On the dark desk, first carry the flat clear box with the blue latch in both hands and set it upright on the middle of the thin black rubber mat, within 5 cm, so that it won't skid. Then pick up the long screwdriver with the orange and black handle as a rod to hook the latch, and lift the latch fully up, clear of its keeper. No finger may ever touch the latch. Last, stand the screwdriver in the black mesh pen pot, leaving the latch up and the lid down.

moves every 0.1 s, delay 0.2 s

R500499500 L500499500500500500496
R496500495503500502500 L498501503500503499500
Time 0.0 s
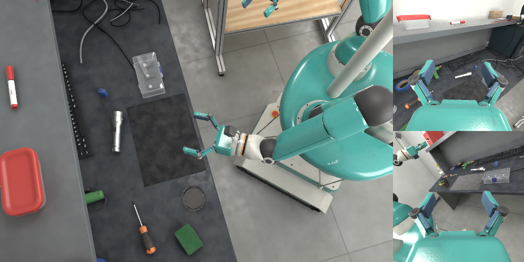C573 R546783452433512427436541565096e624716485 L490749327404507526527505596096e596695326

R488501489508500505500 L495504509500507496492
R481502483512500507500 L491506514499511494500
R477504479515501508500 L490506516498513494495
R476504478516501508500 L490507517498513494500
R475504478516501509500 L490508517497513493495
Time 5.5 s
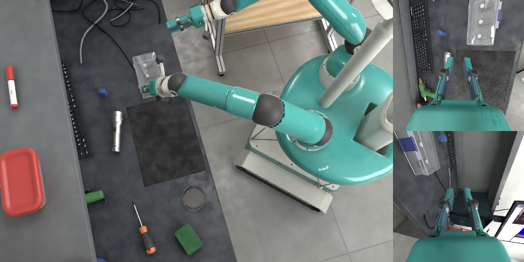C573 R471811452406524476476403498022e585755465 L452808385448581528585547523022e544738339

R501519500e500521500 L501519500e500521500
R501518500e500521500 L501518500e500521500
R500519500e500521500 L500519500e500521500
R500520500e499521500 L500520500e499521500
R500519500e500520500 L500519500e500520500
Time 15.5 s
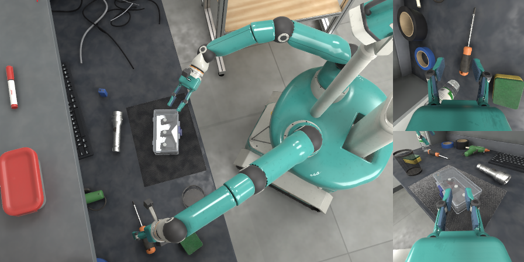C573 R474832380448528419416500554028e572793438 L451828263450587502579545541061e539791301

L499526500501500500493
L498526501501500499492
L498522501
L498517501501499500500
L497514500
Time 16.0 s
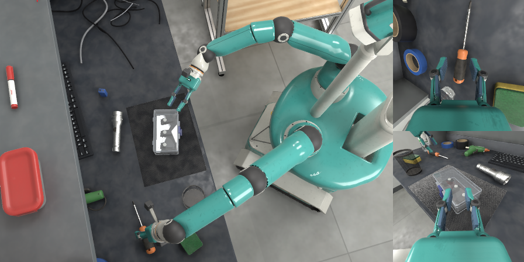C573 R474832380448528419416500554028e572793438 L450841263451587504580543542050e539791300

L497513500
L496512500
L497508500
hold
hold
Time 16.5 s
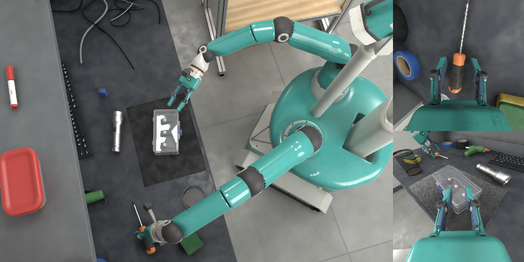C573 R474831380448527419416500554028e572793438 L448848264451587504579543543050e538794299

L499504500500500500460
L499504500500500500460
L498504500500500501460
L498503499500500501460
L499502499500500500462
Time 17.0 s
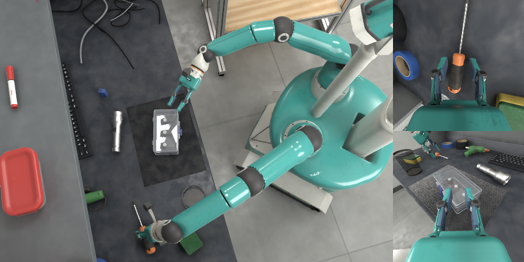C573 R474832380448527419416500554028e572793438 L449848264452587504580542543043e537794299

hold
hold
hold
L501498500
L503490502
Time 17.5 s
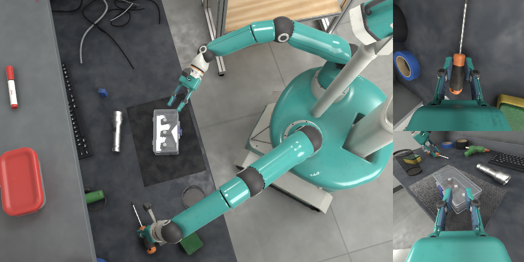C573 R474831380448527419416500554028e572793438 L448848264451587504579543543027e537794299

L505481503
L506476503
L504482502
L502491501
hold
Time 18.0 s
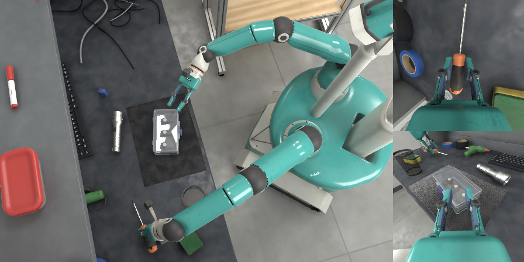C573 R474832380448528419416500554028e572793438 L450841265451587504580543543027e539790300

hold
R501498500500500500486 L502489500499501500500
L504479502498502499500
L509469508497502497500
L513465515496502495500
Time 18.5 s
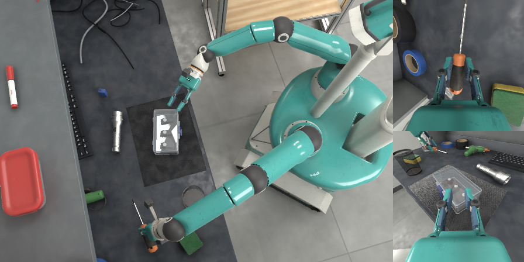C573 R474832380448528419416500554024e572793438 L451838265452587504580543542027e540789301

L520471526496503494500
L525481536496503494500
L527488541496503495500
L527492542496503495500
L527495542496503494500
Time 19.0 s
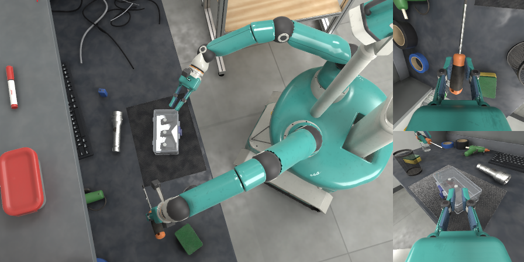C573 R474831380448528419416500554014e572793438 L460824279460592499586538535027e547775308

R500500499 L527496543497503494500
R499504498 L527496543497503495500
R499507496499501501500 L526495542497502495500
R499508496 L526495542497502494500
R499509497 L526496542496503494500
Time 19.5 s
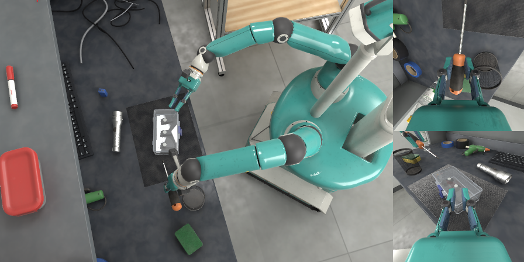C573 R474833379448527419416500554014e572793438 L475822302468595493591533527027e563760317

R499508498 L524497539497503495500
R500506499499500500500 L520500534498502496500
R501505500 L513509524498501497500
R501507500 L505519515499501498500
L498521507
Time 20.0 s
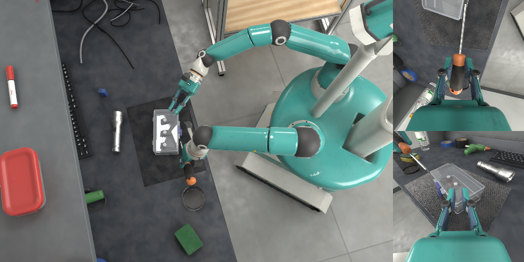C573 R473837378447525419416500555014e570796437 L488822323476596488594526521027e572754321

L495518502
L497510500
L499502499
hold
hold
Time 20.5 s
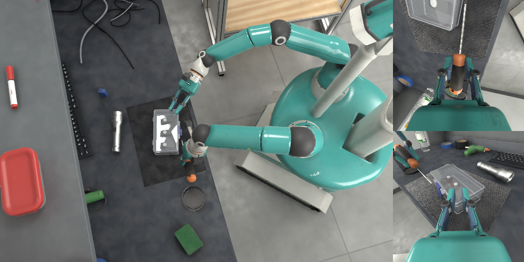C573 R474837378447524419416500555014e570796437 L487831326477597488595525521027e569755322

hold
L500499500
L498499501501500500500
L494498503503501500500
L493498505503501500500
L496500506502500500500
L498501507
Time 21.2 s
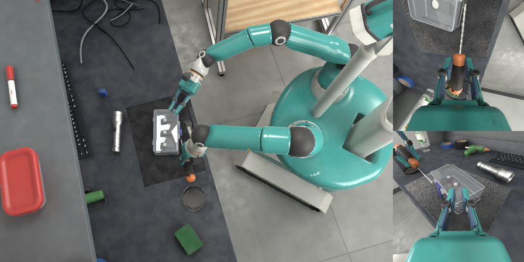C573 R474837378447524419416500555014e570796437 L486831326477597490595525521027e568756322

L499502508
L501502506
L504501504
L506502505
L507504506
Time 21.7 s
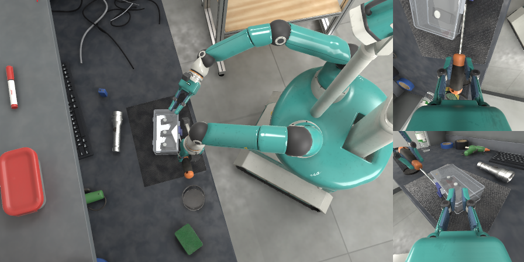C573 R474837378447524419416500555014e570796437 L485832329477597491595525521027e567756323

L507503507
R500507499 L508500509
L508497508
L506493504
L504490501
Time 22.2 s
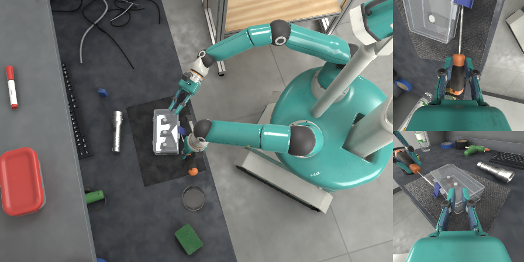C573 R474837378447524419416500555014e570796437 L488833333476597491594525521026e569755323

L502490501
L500493501
hold
hold
hold
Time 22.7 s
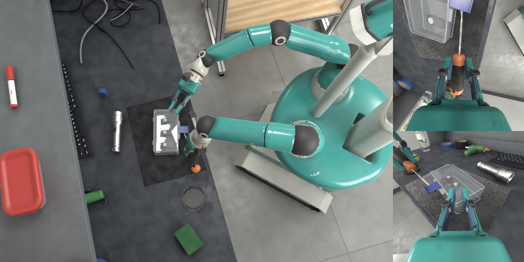C573 R473837378447524419416500555014e570797437 L490829334477597491595525521026e571754323

hold
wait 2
L499499499
hold
hold
L500500500
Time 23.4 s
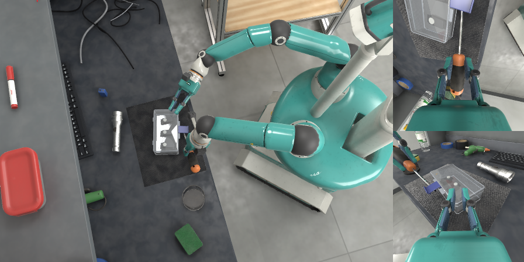C573 R473837378447524419416500555014e570797437 L490829334477597492595525521026e571754323

L500500499
L501499494
L503498488
L505493481499500500500
R501505499 L506486478497501500500
R501499500 L505477482492504499500
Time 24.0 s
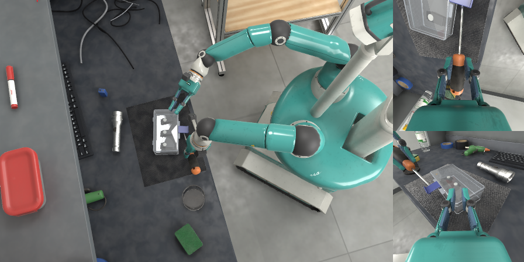C573 R473837378447524419416500555014e570797437 L491829331477597492595525521026e572754322

R501490501 L504470488487506498500
R503482505 L502468489484507498500
R507477510501500500524 L501469485483507498500
R513480519 L499471482484507498500
R517482528500500500540 L498472482484508498500
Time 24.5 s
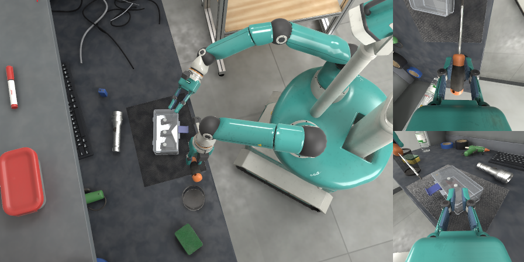C573 R474833379447525419416500555014e571794438 L493817322477595477596525509026e576753322

R520483533500499500538 L498473481483508498500
R522483533500499500537 L498473479483507498500
R518486527 L498475478484507498500
R513489519 L498478477484507498500
R507494510 L497482475484508499500
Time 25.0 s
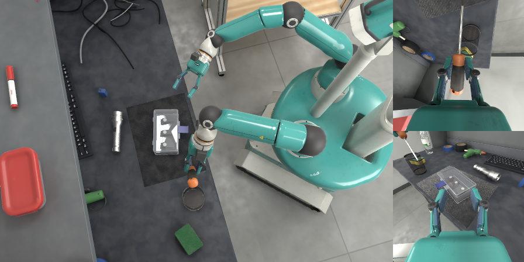C573 R483824394447526419416500555061e580782448 L492802312476584452597521487026e576753322

L497486473484508498500
L497492470483507498500
L497496469484507499500
R500499500 L497498473486507499500
L498499479489505499500
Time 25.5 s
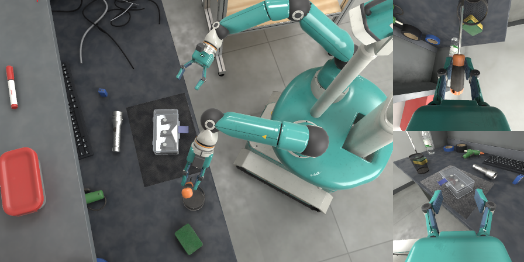C573 R487821400448526419416500554070e584779452 L490794297470567432594510469026e578753322

L499500489494503499500
hold
hold
L501499500
hold
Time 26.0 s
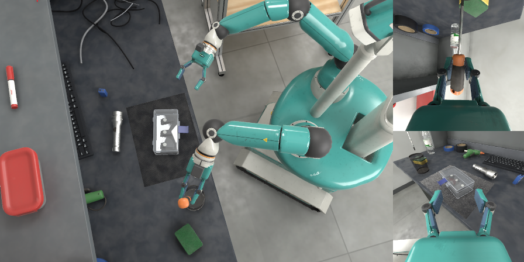C573 R487821400448526419416500554070e584779452 L489794288466556425592502460026e579753321

hold
R501498500 L501498499
R501497500
hold
hold
hold
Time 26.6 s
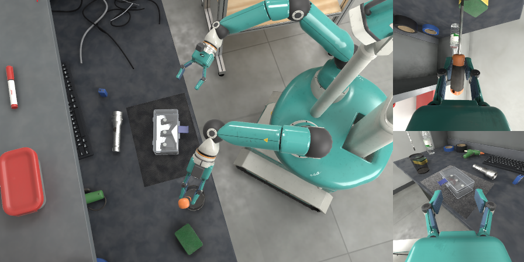C573 R487821400448526419416500554070e584779452 L489794288466556425592502460026e580752321

L502509500502500500500
L502521500503500499500
L502531499505500498500
L502537499506500497500
L503537500506500497500
L503534500506500497500
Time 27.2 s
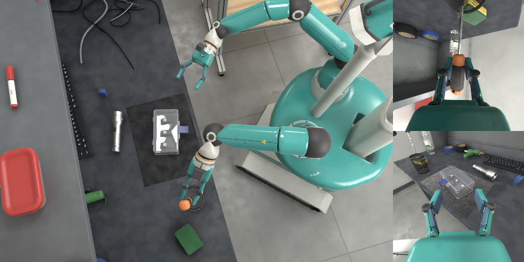C573 R487821400448526419416500554070e584779452 L490802288467560427592503460026e579753321

L502525500505500498500
L501517500504500499500
L501513500504500499500
L500511500504500498500
L500511499504500498500
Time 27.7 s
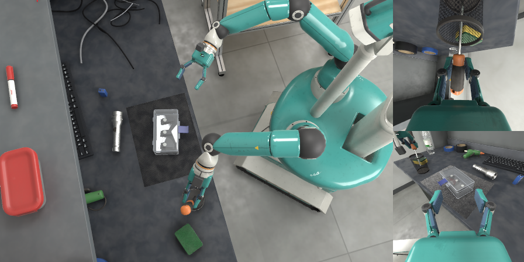C573 R487821400448526419416500554070e584779452 L490819288470568434592503461026e575754320

L500510499503500499500
L501508500502500499500
hold
hold
hold
